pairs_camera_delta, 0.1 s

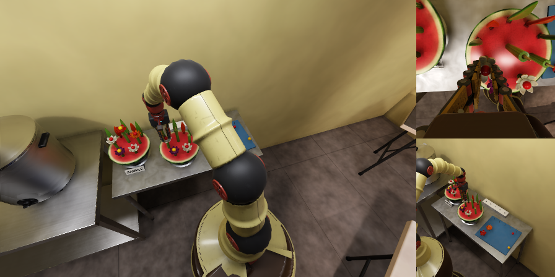R -241 -13 964, 0 59 81, 96 -23 17, 18. Camera 982, 0 -60 -80

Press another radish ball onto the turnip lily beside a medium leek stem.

position x=+0 y=-1 z=+0 rotation rx=+0.0 ry=+0.0 rz=+0.1 grip=-18
